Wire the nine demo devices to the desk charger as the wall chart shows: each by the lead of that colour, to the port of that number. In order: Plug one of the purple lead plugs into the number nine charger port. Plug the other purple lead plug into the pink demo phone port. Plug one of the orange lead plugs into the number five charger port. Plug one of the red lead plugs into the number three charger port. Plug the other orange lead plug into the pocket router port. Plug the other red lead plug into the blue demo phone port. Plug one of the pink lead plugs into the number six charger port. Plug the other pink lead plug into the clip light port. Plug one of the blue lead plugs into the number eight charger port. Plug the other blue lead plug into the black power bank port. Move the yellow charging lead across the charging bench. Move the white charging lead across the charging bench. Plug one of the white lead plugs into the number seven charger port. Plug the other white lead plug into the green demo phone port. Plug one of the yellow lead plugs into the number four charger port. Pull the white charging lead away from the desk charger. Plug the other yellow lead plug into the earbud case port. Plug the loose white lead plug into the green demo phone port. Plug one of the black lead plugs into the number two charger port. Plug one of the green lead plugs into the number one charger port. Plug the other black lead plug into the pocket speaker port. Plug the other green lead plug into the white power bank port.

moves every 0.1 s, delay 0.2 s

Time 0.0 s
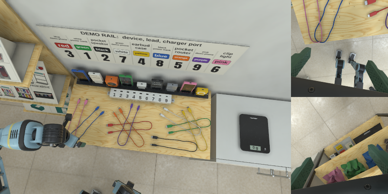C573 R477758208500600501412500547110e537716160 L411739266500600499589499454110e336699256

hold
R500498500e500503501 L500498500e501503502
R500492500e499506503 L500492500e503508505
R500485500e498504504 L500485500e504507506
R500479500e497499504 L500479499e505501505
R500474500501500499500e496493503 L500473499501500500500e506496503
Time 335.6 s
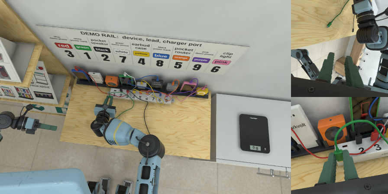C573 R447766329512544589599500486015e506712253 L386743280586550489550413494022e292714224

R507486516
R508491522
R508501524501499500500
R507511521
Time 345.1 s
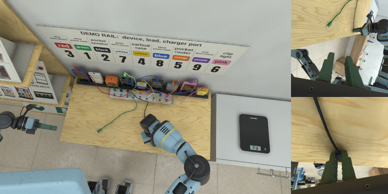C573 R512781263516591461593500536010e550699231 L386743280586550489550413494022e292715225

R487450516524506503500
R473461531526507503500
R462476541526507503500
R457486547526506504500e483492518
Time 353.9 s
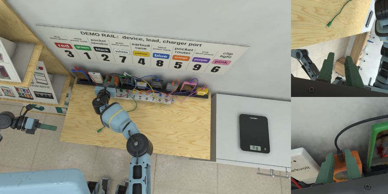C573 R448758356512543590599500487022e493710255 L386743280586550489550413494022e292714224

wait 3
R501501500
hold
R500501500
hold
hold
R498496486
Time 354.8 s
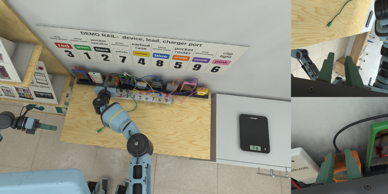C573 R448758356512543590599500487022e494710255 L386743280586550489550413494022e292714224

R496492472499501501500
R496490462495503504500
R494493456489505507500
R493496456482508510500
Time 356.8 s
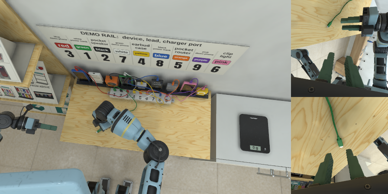C573 R433772285466591476558500418028e510725248 L386743280586550489550414494022e292714224

hold
hold
hold
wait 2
R500499500
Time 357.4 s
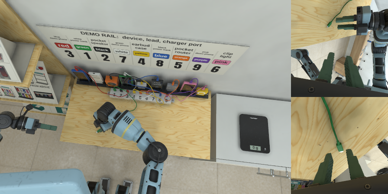C573 R432776285465591475558500418028e510728247 L386743280586550489550413494022e292714224

hold
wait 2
R497505498
R495510496500499500500
R494514495500498500500
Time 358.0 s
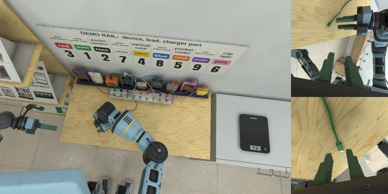C573 R432776285465591476558500418028e510728247 L386743280586550489550413494022e292714224

R495514496500498500500
R497513497
R499510498
R499507499
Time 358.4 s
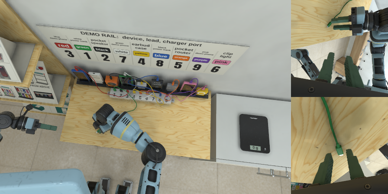C573 R430782283466591475560500420028e507731246 L386743280586550489550413494022e292714224

R499505500
R500503500
hold
hold
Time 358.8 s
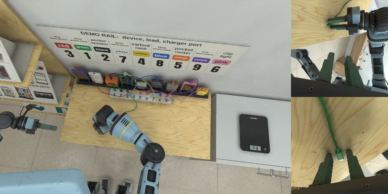C573 R430784282466591475560500420028e507732245 L386743280586550489550413494022e292714224

R501502500
R502501501500500499472
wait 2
R501501499
R501499499
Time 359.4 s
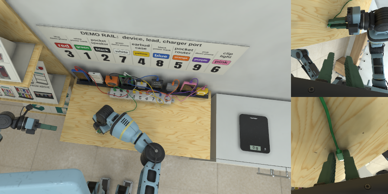C573 R430784283466591475560500420012e507732246 L386743280586550489550413494022e292714224

R501487500
R500472501503499499500e505484507
R502461503512494493500
R503457507521490487500
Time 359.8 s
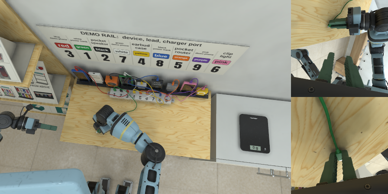C573 R430780283467591475560500420011e508729247 L386743280586550489550413494022e292714224

R502457517526488485500
R501460527527488485500
R499468537526488485500
R498474545527488484500
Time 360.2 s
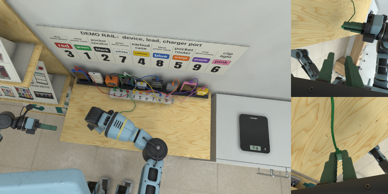C573 R431764287484599499570511430011e508717251 L386743280586550489550413494022e292714224

R497478550527488484500
R497479551527488485500e481475505
R496479550527488485500
R496478550527487485500
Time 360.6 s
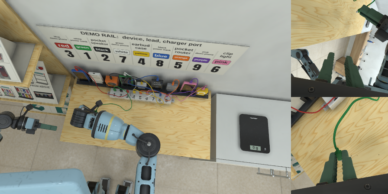C573 R430750308506591541586516452011e498701256 L386743280586550489550413494022e292714225

R494479550528487485500
R492481549527488485500
R490487543523489487500
R488492536519491490500
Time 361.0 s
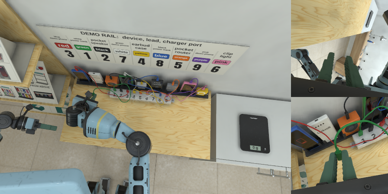C573 R429742327514568572596510472011e492697256 L386743280586550489550413494022e292714225

R488499527512495494500
R489504519
R494504511
hold
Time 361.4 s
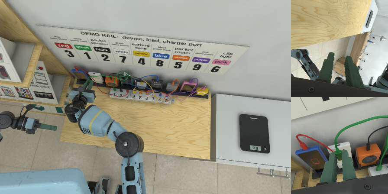C573 R424737343513543589599500486011e482698256 L386743280586550489550414494022e292714225

hold
hold
R500501500
hold
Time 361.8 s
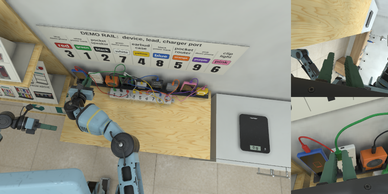C573 R423738346513543590599500486011e479699256 L386743280586550489550413494022e292714225

R499501500
R499501500
hold
hold
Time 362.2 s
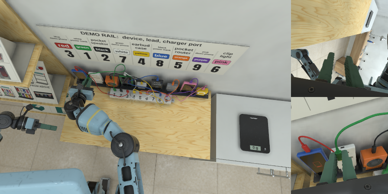C573 R422739346513543590599500486011e479700255 L386743280586550489550413494022e292714224

R502501508500499500500
R504502516501499500500
R506503521
R505503522501499500500
R504504519
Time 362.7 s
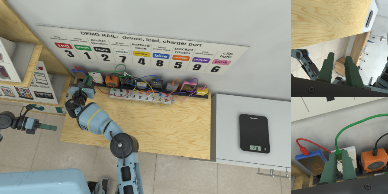C573 R423739350512542590599500487011e478700255 L386743280586550489550413494022e292714224

R503505513501500500500
R502505507
R500504504
R501502502
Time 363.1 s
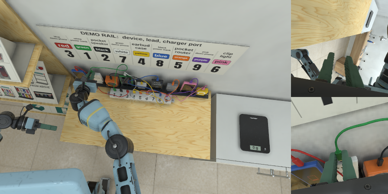C573 R426741358512541590599500487011e472704254 L386743280586550489550414494022e292714225

hold
hold
hold
hold
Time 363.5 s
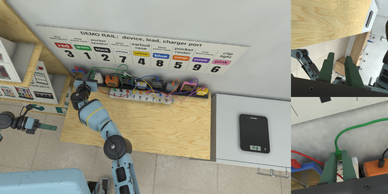C573 R426742359512541590599500487011e471705253 L386743280586550489550413494022e292714225

hold
R500499500
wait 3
R500502500
R500504500
R500505500
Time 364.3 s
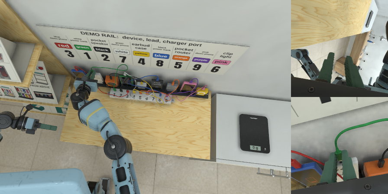C573 R426742359512541590599500487011e471705254 L386743280586550489550413494022e292714224

R500505500
R500506500
R500506500
R500507500
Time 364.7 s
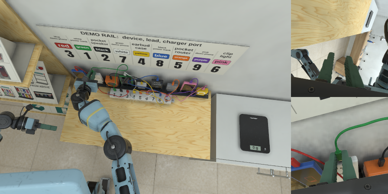C573 R426743358512541591599500487011e471705253 L386743280586550489550413494022e292714224

R500507500
R500508501
R500508501
hold
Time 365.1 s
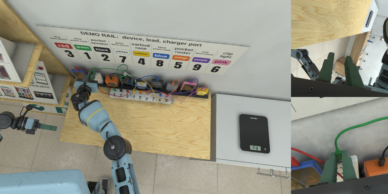C573 R426744358512540591599500487011e471706253 L386743280586550489550413494022e292714224

hold
hold
R500509501
R500511501
hold
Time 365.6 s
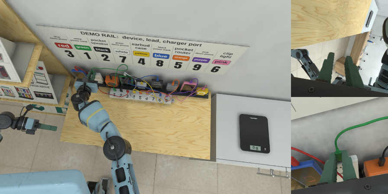C573 R426744358512539591599500487011e470706253 L386743280586550489550413494022e292714225

R500509501
R500509500
R500510500
R500511501
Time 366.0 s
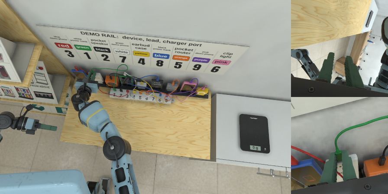C573 R426745358512539591599500487011e470707253 L386743279586550489550413494022e292714225

R500512501
hold
hold
R500503501498500500500
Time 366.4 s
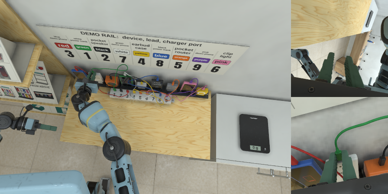C573 R426745358512538591599500487011e470707253 L386743279586550489550414493022e292714224

R500504501497499500500
R500501501
R500499501
R500498500
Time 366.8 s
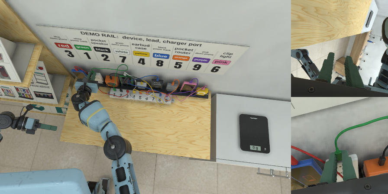C573 R426745358511540591599500488011e471707253 L386743280586550489550413494022e292714225

hold
R500498500
hold
hold
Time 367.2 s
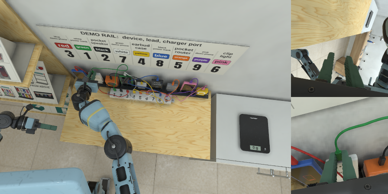C573 R426745359511541590599500488011e471706253 L386743280586550489550413494022e292714225

R500499500
R500501500501500500512
hold
hold
hold
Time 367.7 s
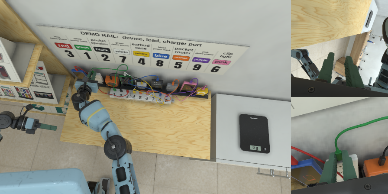C573 R426744359511541591599500488023e471706253 L386743280586550489550413494022e292714224

hold
hold
hold
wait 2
R500501500
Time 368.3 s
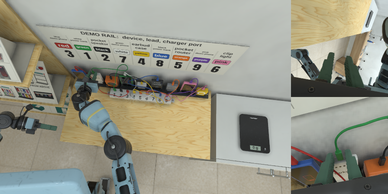C573 R426745359511541591599500488023e471706253 L386743280586550489550413494022e292714224

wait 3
R498497487
R498492473
R503489465500501500500
R508489460
